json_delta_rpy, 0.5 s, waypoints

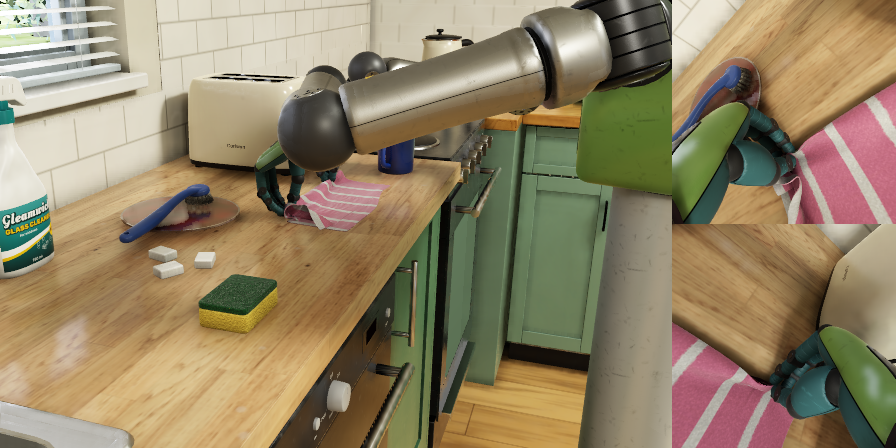R 633 -54 20, -14 -2 -99, 97 21 -14, 0, tips 14 37 124, 22 49 125, 5 49 125, -12 47 122, -27 49 110. L 576 147 19, -15 -3 -99, -97 -20 15, 0, tips 16 -44 124, 21 -58 125, 4 -53 126, -13 -50 121, -27 -52 110. Camera -150 1097 391, 52 -79 -32, -83 -55 1

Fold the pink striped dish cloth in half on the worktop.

{"right": {"position": {"x": -0.3, "y": 0.0, "z": 0.2}, "grip": 0.22, "thumb": {"thumb_x": 0.6, "thumb_y": -7.5, "thumb_z": 0.3}, "index": {"index_x": -0.7, "index_y": 15.8, "index_z": 0.1}, "middle": {"middle_x": -0.4, "middle_y": 16.1, "middle_z": 0.8}, "ring": {"ring_x": 0.0, "ring_y": 17.4, "ring_z": -0.2}, "little": {"little_x": -1.1, "little_y": 16.8, "little_z": 0.1}}, "left": {"position": {"x": -0.1, "y": 0.1, "z": 0.0}, "grip": 0.16, "thumb": {"thumb_x": -1.0, "thumb_y": 13.2, "thumb_z": 0.5}, "index": {"index_x": 0.1, "index_y": -3.1, "index_z": -0.1}, "middle": {"middle_x": -0.1, "middle_y": -8.4, "middle_z": -0.8}, "ring": {"ring_x": 0.0, "ring_y": -11.5, "ring_z": 0.2}, "little": {"little_x": -0.6, "little_y": -11.8, "little_z": 0.0}}}
